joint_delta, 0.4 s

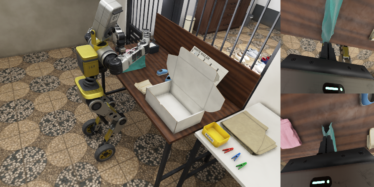R joints 96 -17 -96 42 100 -89 61, 496 120 915, 0 0 -100, -5 -100 0, 2. L joints 112 44 -106 141 100 -78 91, 264 131 915, 0 0 -100, -5 -100 0, 2. Torso joints 345. Base. Camera -437 -1236 1824, 44 63 -64, 86 -51 8

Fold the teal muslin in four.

R515485514473503480478498 L521503525493541484503498 B500500500
